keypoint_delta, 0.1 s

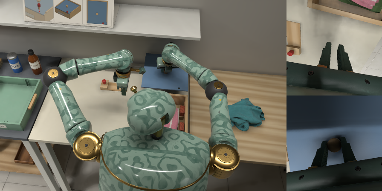R 140 1093 1101, -2 92 39, 100 -1 6, 29. L -75 1043 903, -1 100 1, -11 1 -99, 15. Base. Camera 1213, 1 77 64, 100 -2 0

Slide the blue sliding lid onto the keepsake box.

R499496492509500502490500501 L500500502 B500500500
